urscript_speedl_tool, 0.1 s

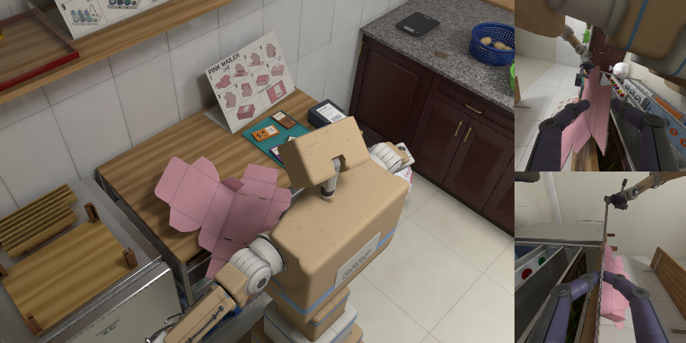R 98 1478 1083, -89 9 -46, -8 -100 -4, 0, tips 0 -5 145, 0 8 146. L -97 1452 784, 62 22 75, 8 94 -34, 30, tips 0 24 146, 0 -23 146. Base. Camera 1484, 0 75 67, 100 0 0

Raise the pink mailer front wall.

speedl(in_tool([0.000, 0.000, 0.000, 0.00, 0.00, 0.00]), a=5) # right
rq_move(255) # right
set_thumb([0.000, 0.000, 0.000]) # right
set_index([0.000, 0.000, 0.000]) # right
speedl(in_tool([-0.013, 0.051, 0.079, 0.25, 0.07, 0.71]), a=5) # left
rq_move(193) # left
set_thumb([0.000, 0.000, 0.000]) # left
set_index([0.000, 0.000, 0.000]) # left
set_base([0.000, 0.000, 0.00])
